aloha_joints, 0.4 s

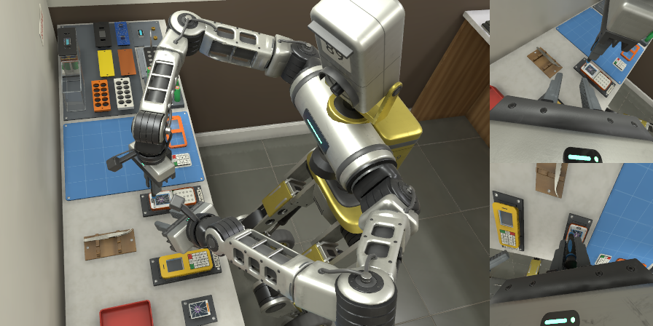R joints 102 24 -102 90 -79 83 -139, 467 -74 114, 0 0 -100, 40 -92 0, 16. L joints 120 41 -132 118 -92 13 -163, 461 42 139, 37 -67 -64, -88 -48 0, 34. Torso joints 348. Base. Camera 572 534 1006, -30 -54 -78, -93 34 12
[2.099, 0.717, -2.299, 2.054, -1.611, 0.223, -2.851, 0.31, 1.781, 0.413, -1.777, 1.568, -1.376, 1.454, -2.433, 0.14, 0.348, 0.000, 0.000, 0.000]

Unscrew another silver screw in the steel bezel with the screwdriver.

[2.098, 0.717, -2.300, 2.053, -1.613, 0.222, -2.850, 0.31, 1.820, 0.413, -1.820, 1.607, -1.346, 1.419, -1.489, 0.00, 0.349, 0.000, 0.000, 0.000]
